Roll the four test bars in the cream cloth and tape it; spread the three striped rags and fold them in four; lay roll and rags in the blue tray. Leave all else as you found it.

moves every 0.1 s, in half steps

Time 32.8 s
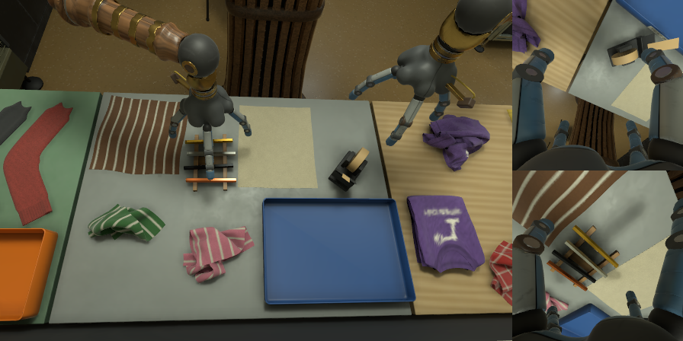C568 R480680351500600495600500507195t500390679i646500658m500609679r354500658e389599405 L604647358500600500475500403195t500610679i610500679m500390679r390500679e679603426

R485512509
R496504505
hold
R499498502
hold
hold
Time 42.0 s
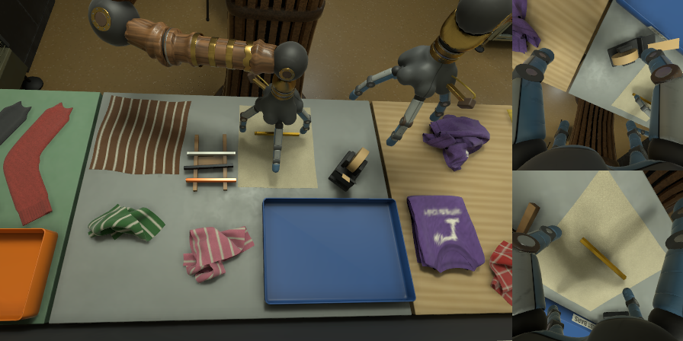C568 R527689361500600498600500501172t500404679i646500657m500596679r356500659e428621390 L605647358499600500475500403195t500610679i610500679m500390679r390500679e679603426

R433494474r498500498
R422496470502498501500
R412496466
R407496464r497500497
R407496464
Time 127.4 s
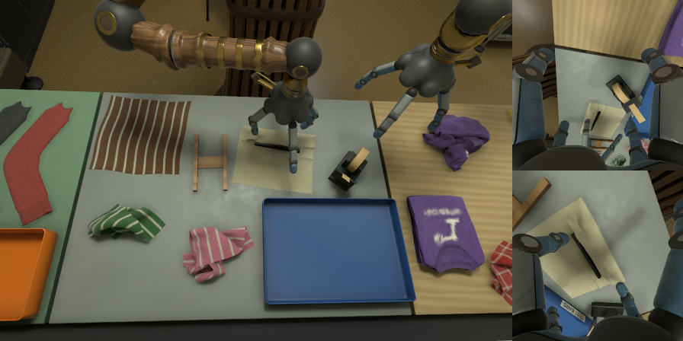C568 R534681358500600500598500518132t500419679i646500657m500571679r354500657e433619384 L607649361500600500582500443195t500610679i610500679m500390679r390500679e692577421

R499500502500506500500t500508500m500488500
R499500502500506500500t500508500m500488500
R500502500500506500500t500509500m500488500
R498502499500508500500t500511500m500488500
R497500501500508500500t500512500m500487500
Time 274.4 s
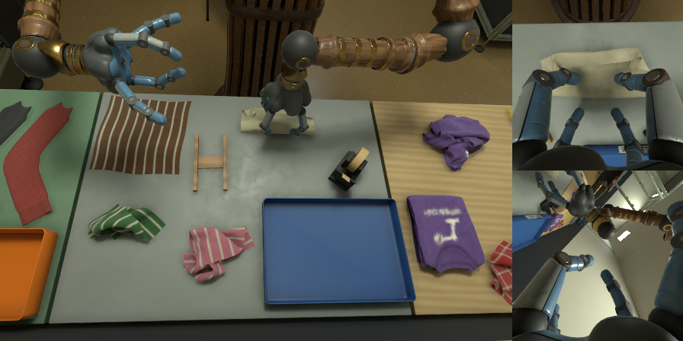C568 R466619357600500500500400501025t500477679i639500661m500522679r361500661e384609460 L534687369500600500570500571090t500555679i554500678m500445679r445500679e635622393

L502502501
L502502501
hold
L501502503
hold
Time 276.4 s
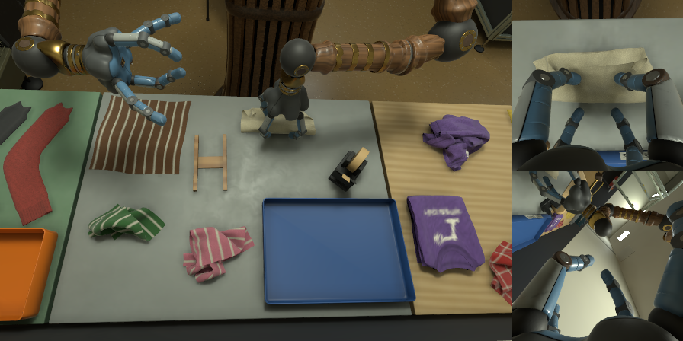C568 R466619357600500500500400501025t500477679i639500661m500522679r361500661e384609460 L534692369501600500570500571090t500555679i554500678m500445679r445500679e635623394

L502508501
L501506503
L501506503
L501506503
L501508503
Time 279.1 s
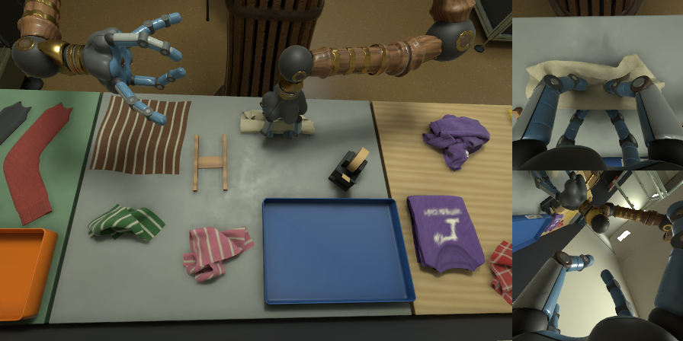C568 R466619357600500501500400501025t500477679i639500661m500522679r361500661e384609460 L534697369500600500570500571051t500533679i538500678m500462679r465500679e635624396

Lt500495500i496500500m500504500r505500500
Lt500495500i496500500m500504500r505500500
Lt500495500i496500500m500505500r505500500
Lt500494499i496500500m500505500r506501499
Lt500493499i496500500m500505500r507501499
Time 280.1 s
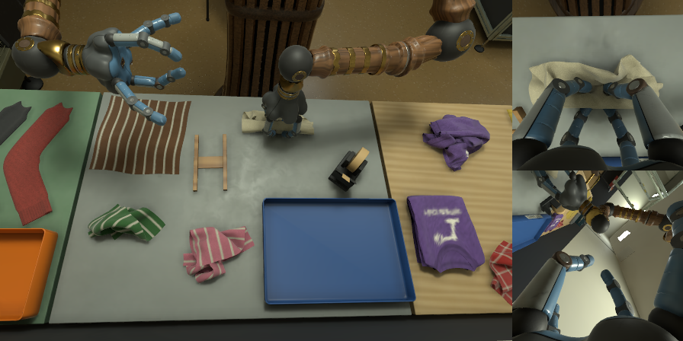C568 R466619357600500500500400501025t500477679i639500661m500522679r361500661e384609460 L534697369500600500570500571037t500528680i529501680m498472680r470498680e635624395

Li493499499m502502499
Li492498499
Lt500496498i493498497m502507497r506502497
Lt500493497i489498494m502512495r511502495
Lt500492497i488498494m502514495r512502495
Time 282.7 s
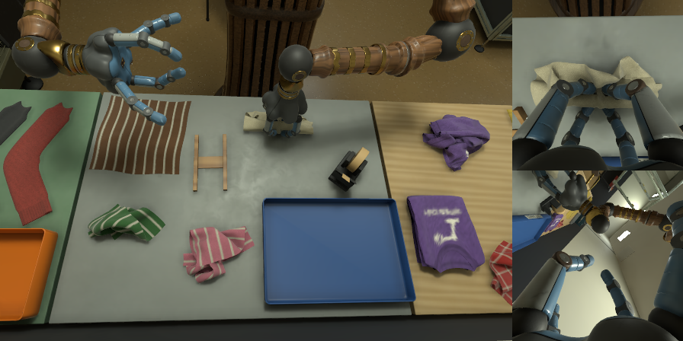C568 R466619357600500500500400501025t500477679i639500661m500522679r361500661e384609460 L534696369500600500570500571032t500525679i522504678m496474680r472496679e635624395

Lt500512500i513496501m504491499r491504499
Lt500521500i529496501m504475500r476503500
Lt500526500i533496500m503469500r471502500
Lt500522500i525499500m501475500r477501500
R503498503 Lt500512500i512500500m500487500r489501500
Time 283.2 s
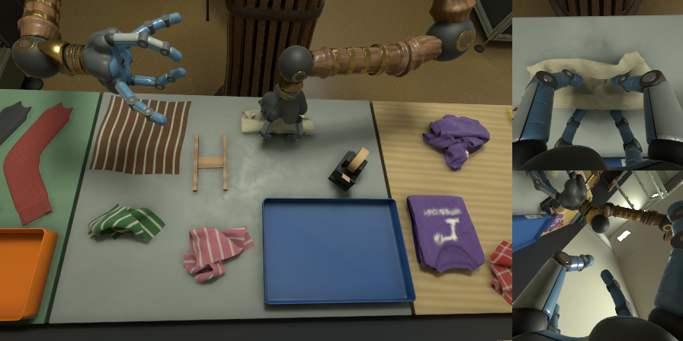C568 R466619357600500501500400501025t500477679i639500661m500522679r361500661e384609460 L534697369501600500570500571080t500549679i550500679m500450679r449500679e635624396

Li504500500m500496500r496500500
L502500501
hold
L502502501
L502502501
L502502501
L502504501
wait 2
L503502499
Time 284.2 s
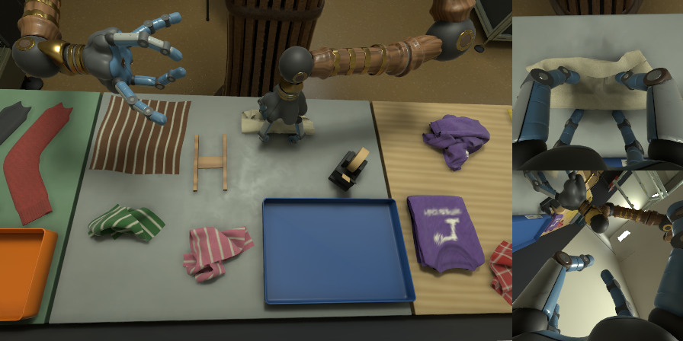C568 R466619358600500500500400501025t500477679i639500661m500522679r361500661e384609460 L534697369500600500570500571095t500557679i558500679m500443679r442500679e635624396

hold
Lm500499500
hold
L502502501
L503502499i501499501
Lm500499500
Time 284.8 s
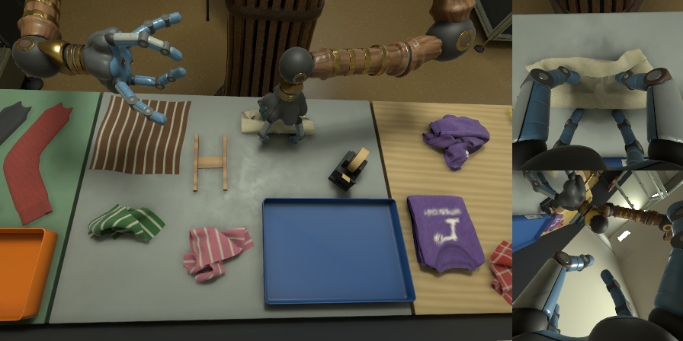C568 R466619358600500500500400501025t500477679i639500661m500522679r361500661e384609460 L534697368500600500570500571095t500557679i558500679m500442679r442500679e635624395

hold
hold
L502504501
hold
hold
L503502499i500498501
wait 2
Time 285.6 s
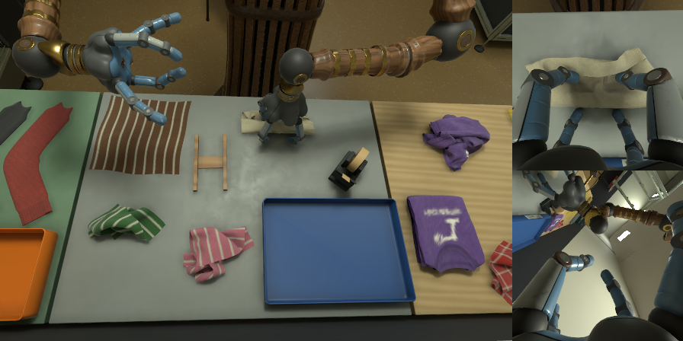C568 R466619357600500500500400501025t500477679i639500661m500522679r361500661e384609460 L534697368500600501570500571096t500557679i558500679m500442679r442500679e635624395

hold
L503502503t500506500i506499500m500495500r494500500
L503498503t500511500i513499500m500489500r489500500
L503496503t500516500i521499499m500485500r484500500
L500496504t500517500i526500498m500483500r483500500
L500496506i513501499
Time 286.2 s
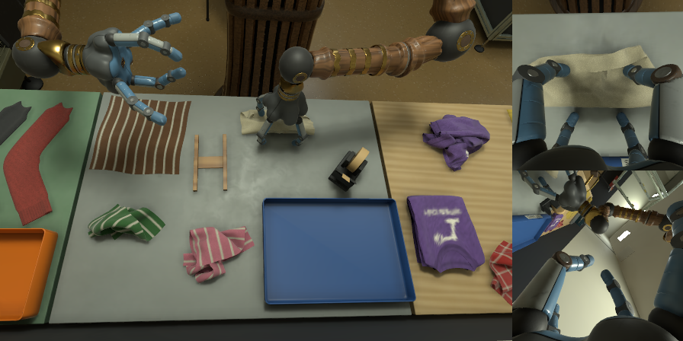C568 R466619357600500501500400501025t500477679i639500661m500522679r361500661e384609460 L534697368500600500570500571127t500574679i577499679m500427679r427500679e635624395

L501498507i503501500
Li497501501
L502500505
L501500507
L502498510i499500500
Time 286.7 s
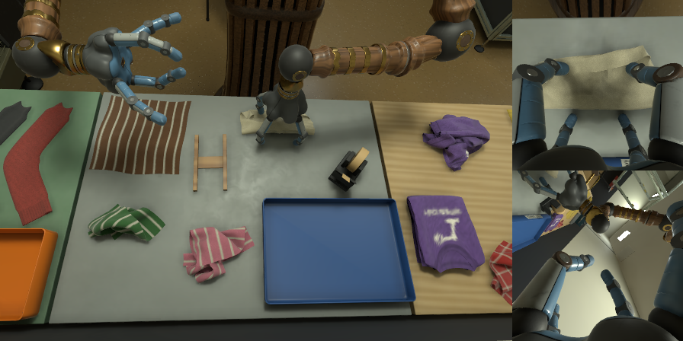C568 R466619357600500500500400501025t500477679i639500661m500522679r361500661e384609460 L534697369500600500570500571139t500580679i580500679m500421679r421500679e635624396

L503498508
L502500505
L502500505
L501500507
L502498505
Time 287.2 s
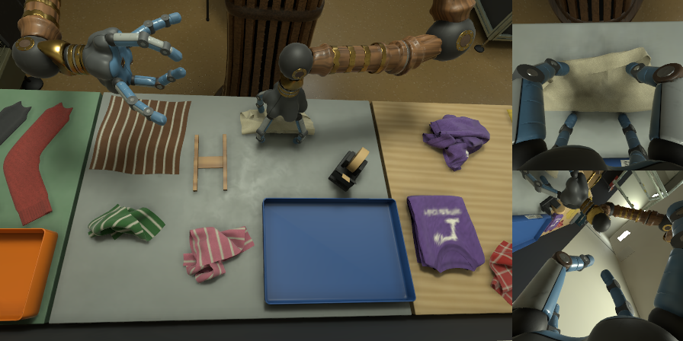C568 R466619357600500500500400501025t500477679i639500661m500522679r361500661e384609460 L534697371500600500570500571139t500580679i580500679m500421679r421500679e635624396

L502498505
hold
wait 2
L501500503t500505500i505500500m500494500r494500500
L500500504499500497500t500511500i511500500m500488500r488500500
L502500505t500514500i516500500m500484500r484500500
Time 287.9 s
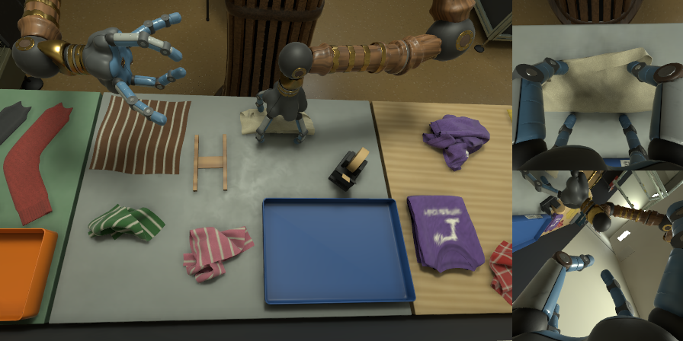C568 R466619358600500500500400501025t500477679i639500661m500522679r361500661e384609460 L534697371501600500570499571150t500585679i584500679m500415679r415500679e635625396

L502500505501500498500t500515500i518500500m500483500r483500500
L501500507t500516500i517500500m500483500r484500500
L501500507
L501498507t500506500r495500500
L501498507t500502500
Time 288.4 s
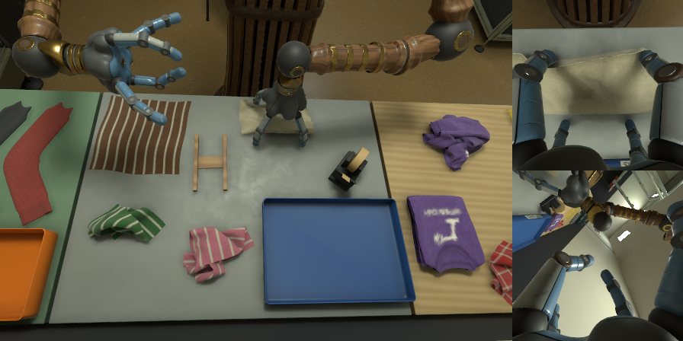C568 R466619358600500501500400501025t500477679i639500661m500522679r361500661e384609460 L534697373502600500570498571194t500606679i607500679m500393679r394500679e634625396

L501500507
L501500509
L501498509
L502498510
L503500508
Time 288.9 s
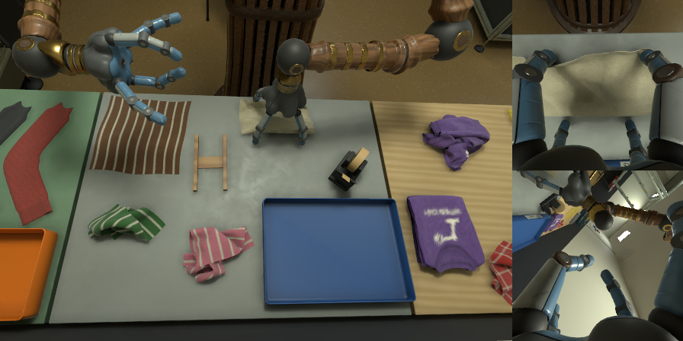C568 R466619358600500501500400501025t500477679i639500661m500522679r361500661e384609460 L534697374502600500570498571195t500607679i607500679m500393679r393500679e635625397

L501500507
L501498507
L501498507
L501500507
L501500507
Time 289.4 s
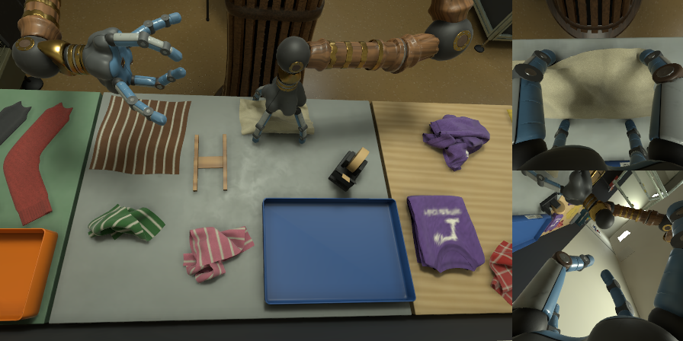C568 R466619358600500501500400501025t500477679i639500661m500522679r361500661e384609460 L534697376502600500570498571195t500607679i607500679m500393679r393500679e635625397

L502498505
L502498505
hold
hold
hold
hold
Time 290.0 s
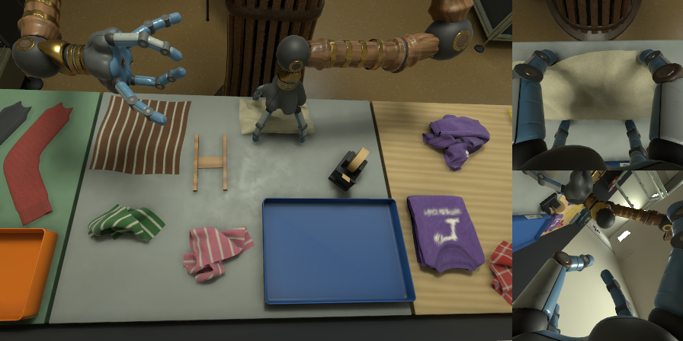C568 R466619358600500501500400501025t500477679i639500661m500522679r361500661e384609460 L534697377502600500570498571195t500607679i607500679m500393679r393500679e635625398

L502490501
L502482501499498502500
L504476502
L504474502499494502500
L503476499499482502500
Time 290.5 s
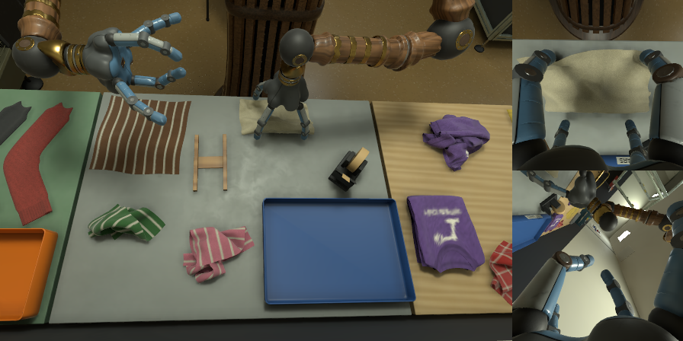C568 R466619358600500501500400501025t500477679i639500661m500522679r361500661e384609460 L535692376501600500569499573195t500607679i607500679m500393679r393500679e636625398

L503478497499470502500
L507478494500464500500e494514519
L508478490500464500500
L510478487500470500500
L510482487500474500500
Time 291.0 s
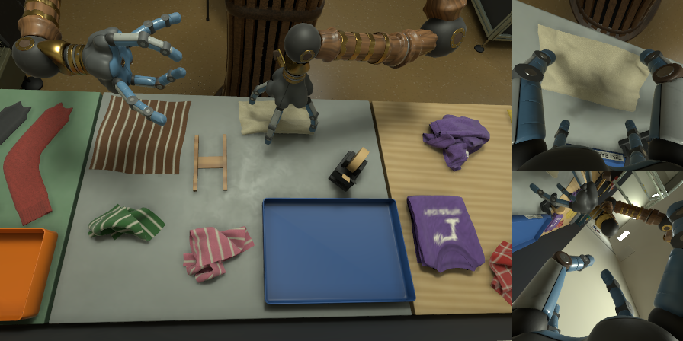C568 R466619358600500500500400501025t500477679i639500661m500522679r361500661e384609460 L536686374500600500542500591195t500607679i607500679m500393679r393500679e635629404

L508486490500480500500
L508488492498488499500
L506494496498494499500
hold
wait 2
Li502500499r498500499
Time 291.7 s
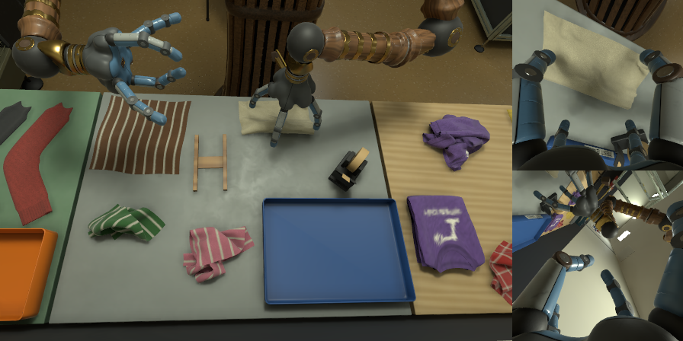C568 R466619358600500501500400501025t500477679i639500661m500522679r361500661e384609460 L537684372500600500534500594195t500607679i607500679m500393679r393500679e634630405

Lt500501500i512500495r488500495
Lt500502500i524500490m500498500r476500489
Lt500502500i528500486r471500486
Li525500484m500498500r473500483
Li517500487
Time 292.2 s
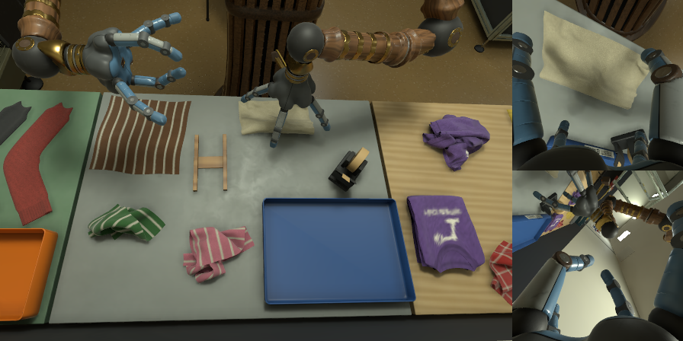C568 R466619358600500500500400501025t500477679i639500661m500522679r361500661e384609460 L537684372500600500534500594195t500610679i639500663m500390679r360500662e634630405

Li510500492r492500493
hold
hold
L502498501500496500500t500495500m500506500
L503498499500492500500t500489500m500511500
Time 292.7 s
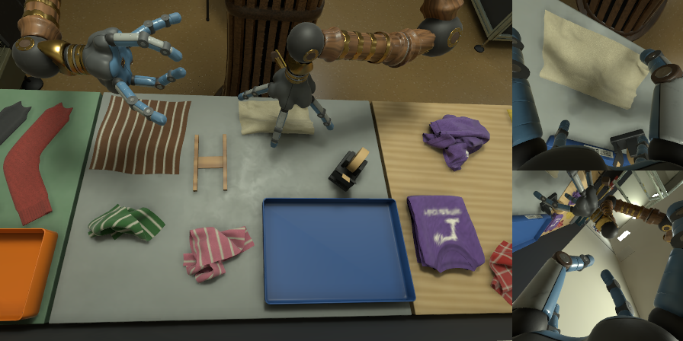C568 R466619358600500500500400501025t500477679i639500661m500522679r361500661e384609460 L537684372500600500532500595192t500606679i646500657m500394679r355500658e634630406

L503498499500486500500t500489500m500511500e498500499
L505500498500484500500t500491500m500511500e502494490
L506500496500482500500t500494500m500511500e506490485
L504498495500480500500t500495500m500511500
L504498495500480500500t500495500m500511500
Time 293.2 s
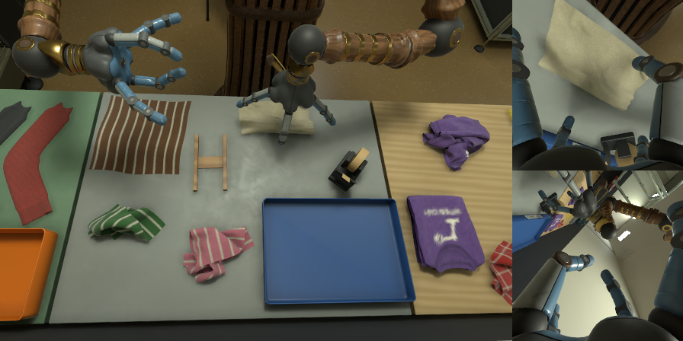C568 R466619357600500500500400501025t500477679i639500661m500522679r361500661e384609460 L538684370501600500515500599160t500592679i646500657m500412679r355500658e634630405

L505500498500482500500t500493500m500511500
L505500498500484500500t500493500m500511500e500500500
L503498497500484500500t500492500m500511500e505492489
L503498497500486500500t500492500m500511500e506490485
L503500499499490502500t500492500m500512500e507490488
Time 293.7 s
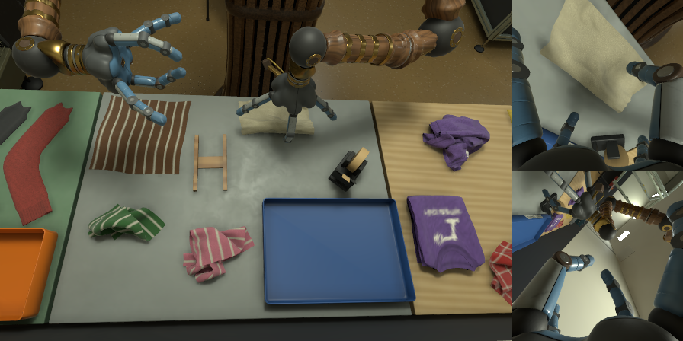C568 R466619358600500500500400501025t500477679i639500661m500522679r361500661e384609460 L538684369501600500501500600134t500581679i646500657m500427679r355500658e634629404

Lt500492500m500512500
L504498502t500492500m500512500
Lt500492500m500512500
Lt500490500m500513500
Lt500488500m500513500
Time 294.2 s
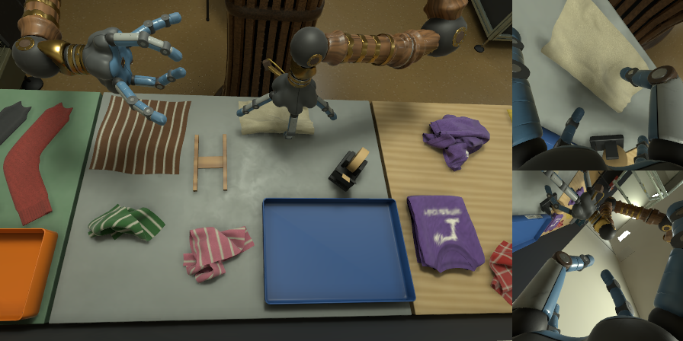C568 R466619358600500501500400501025t500477679i639500661m500522679r361500661e384609460 L539684369500600500499500600103t500568679i646500657m500446679r355500658e636629404

Lt500488500m500513500
Lt500487499m500512499
Lt500487499m500506499
Lt500487500m500505500
Lt500488500
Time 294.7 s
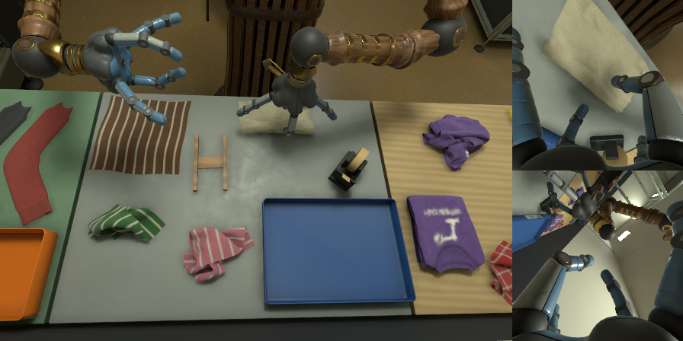C568 R466619358600500501500400501025t500477679i639500661m500522679r361500661e384609460 L539684369500600500499500600065t500545679i646500657m500461679r355500658e636629404

Lt500499499i499500501m500503499
Lt500492496i495500504m500515494r503500503
Lt500496500i500500501m500502500r499500500
Lt500494502i501500499m500500502
Lt500502501i502500499m500499501r499500500
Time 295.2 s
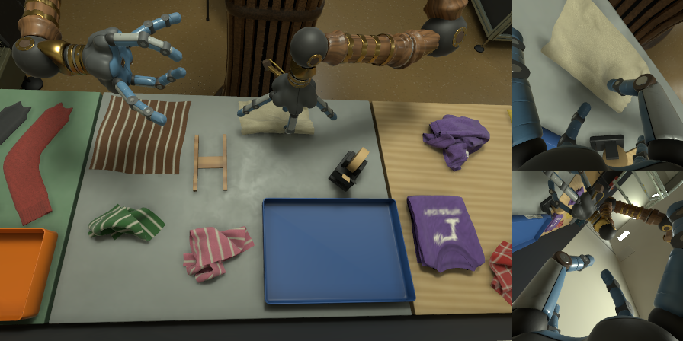C568 R466619358600500501500400501025t500477679i639500661m500522679r361500661e384609460 L539684369500600500499500600052t500537679i645500658m500466678r354500657e636629404

Lt500495498i495500504m500510497r505500504
L501500503t500499500i501500500m500499500r501500500
Lt500494499i499500501m500504499r500500499
L501502503t500491497i494500505m500509496r499500500
L504502502t500502501i502500498m500496502r494500494
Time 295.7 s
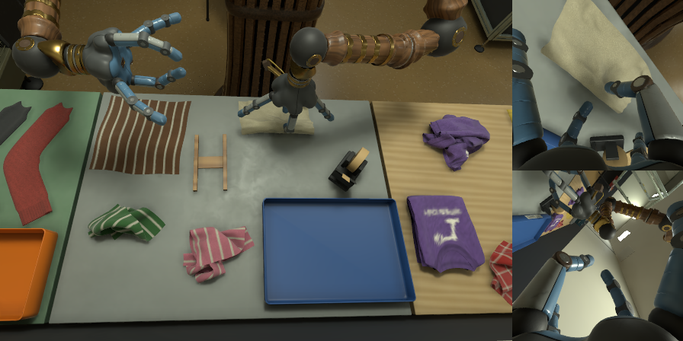C568 R466619358600500501500400501025t500477679i639500661m500522679r361500661e384609460 L539684369500600500499500600035t500530676i641500662m500475675r360500663e635629404

L504502502t500503502i503500497m500492503r495500496
L502502501r495500495
L502504501
L502506501
L503506503
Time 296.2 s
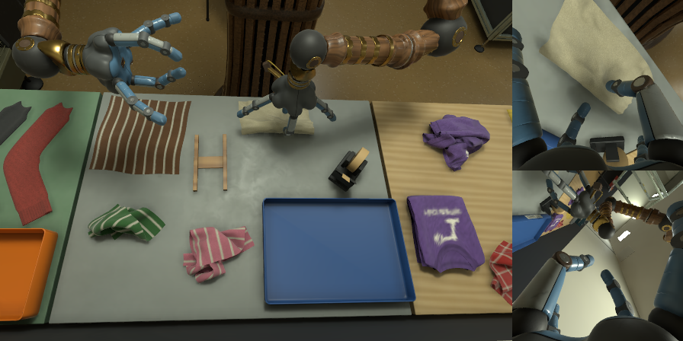C568 R466619358600500500500400501025t500477679i639500661m500522679r361500661e384609460 L539686369500600500500500600049t500535679i646500658m500465679r355500657e636629404

L503504503
L502504501
L502506501
L502506501
L504506502
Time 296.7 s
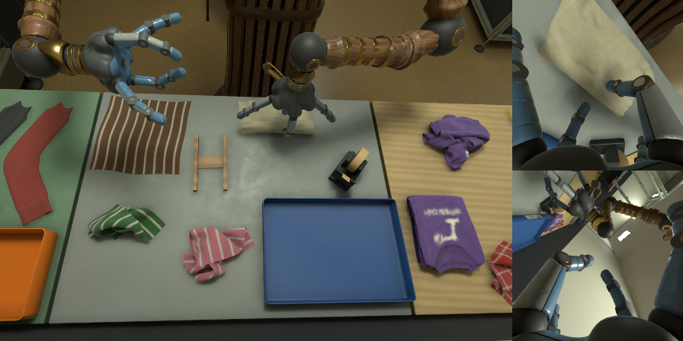C568 R466619358600500500500400501025t500477679i639500661m500522679r361500661e384609460 L539687369500600500499500600050t500535679i646500657m500465679r354500657e636629405

L503508503
L501512503
L501514503
L502516501
L502518501
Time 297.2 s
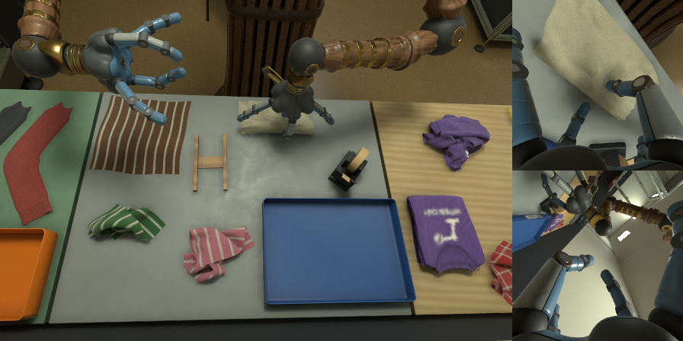C568 R466619358600500500500400501025t500477679i639500661m500522679r361500661e384609460 L539691369500600500499500600050t500535679i646500657m500465679r354500657e636629405

L501518503
L501516503
L501514503
L504514502
L504512502
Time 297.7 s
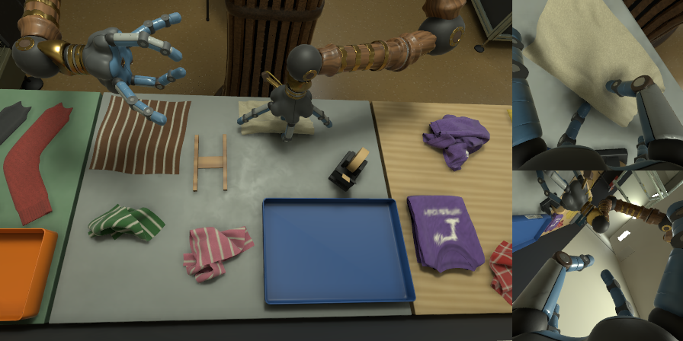C568 R466619358600500500500400501025t500477679i639500661m500522679r361500661e384609460 L539696369500600500499500600050t500535679i646500657m500465679r354500657e636630406

L502508501
hold
L501500503
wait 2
Lt500495501i502500498m500504500
Lt500493500
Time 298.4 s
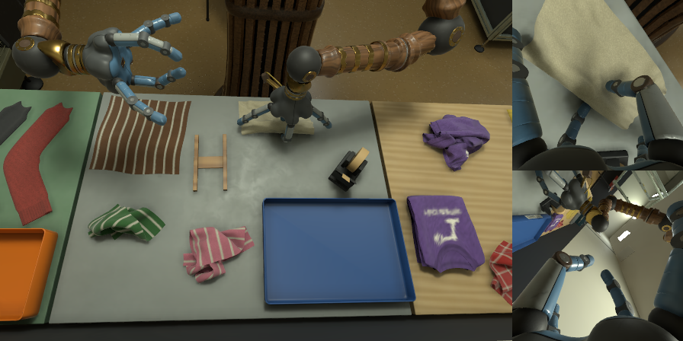C568 R466619358600500500500400501025t500477679i639500661m500522679r361500661e384609460 L539697369500600500499500600048t500533679i646500657m500466679r354500657e636630407

Lt500493500m500506499
Lt500493500m500506499
Lt500493499m500506498
Lt500493499m500506498
Lt500493499m500507498
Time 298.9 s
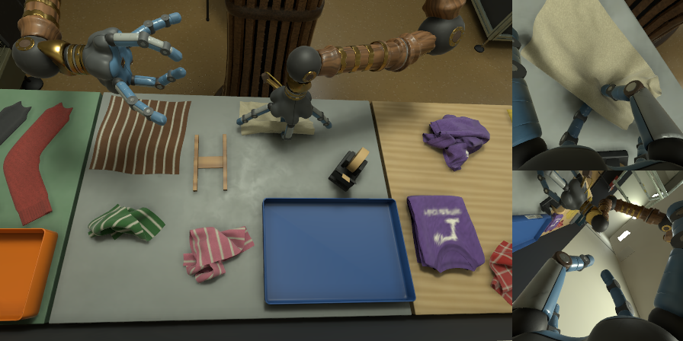C568 R466619358600500500500400501025t500477679i639500661m500522679r361500661e384609460 L539697369500600500499500600027t500522678i648500656m500475677r354500657e636630407

Lt500493499m500506498
Lt500492498m500506498
Lt500491497m500507497
Lt500490496
Lt500489495
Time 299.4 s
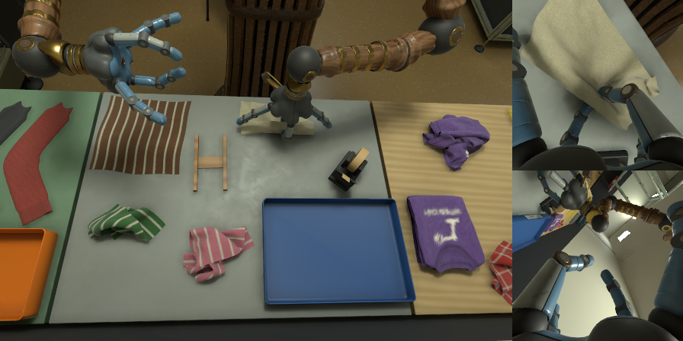C568 R466619358600500501500400501025t500477679i639500661m500522679r361500661e384609460 L539697369500600500499500600022t500516679i648500656m500475678r354500657e636630407

Lt500489495
Lt500489495
Lt500489494m500508496
Lt500488494
Lt500488494m501509496
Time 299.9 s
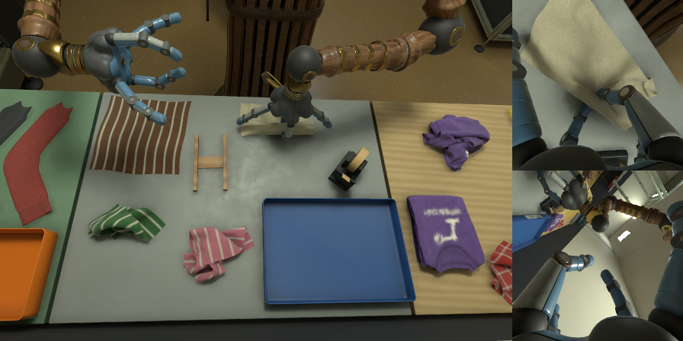C568 R466619358600500501500400501025t500477679i639500661m500522679r361500661e384609460 L539697369500600500499500600020t500511677i648500656m499472679r354500657e636630407

Lt500489494
Lt500488493m501510496
L502502501t500488493
hold
Lt500489493
